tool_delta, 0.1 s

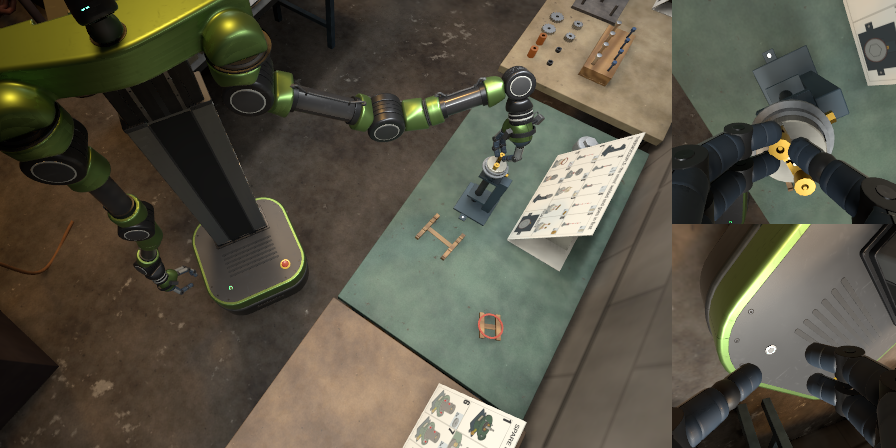R -644 1638 464, 47 84 26, 22 -40 89, 29, tips 0 -24 145, 12 23 147, -12 23 146. L 477 1017 665, 1 100 -1, 42 -2 -91, 4, tips 0 12 146, 12 -10 146, -12 -9 146. Base. Camera 2042, -2 92 40, 100 2 0

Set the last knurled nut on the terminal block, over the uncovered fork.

R500500500500500500499i500500500m500500500 L497499499500499547496t500492497i500505498m500507497 B500500500
